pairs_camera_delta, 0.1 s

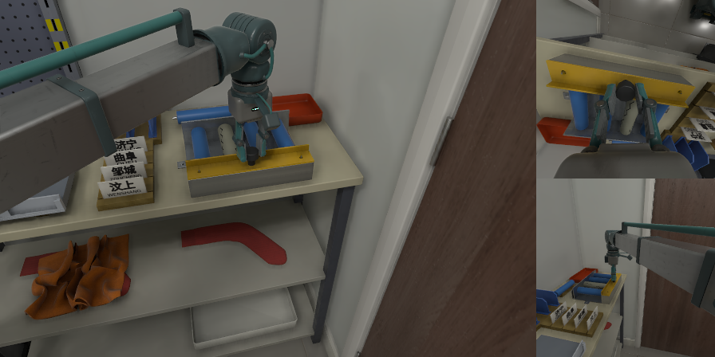R -35 -58 738, -1 76 65, -89 29 -35, 30. Base. Camera 522, 1 -76 -65

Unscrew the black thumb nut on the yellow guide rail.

rotation rx=+0.4 ry=-25.9 rz=-22.0 grip=-9 | base forward=+0 left=+0 turn_left=+0.0
